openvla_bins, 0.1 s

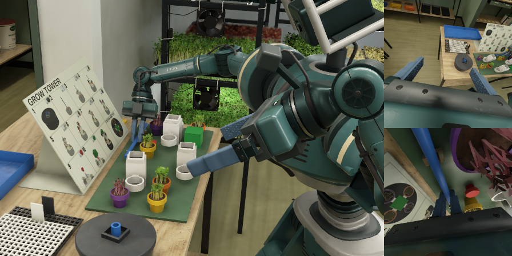R -182 36 1615, -12 99 -9, 99 11 -14, 11. L 32 27 666, -78 34 52, 40 -36 84, 110. Base. Camera 737, 4 -91 -41

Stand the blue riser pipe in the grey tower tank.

131 126 132 128 130 129 16 128 128 128 128 128 128 255 129 131 129
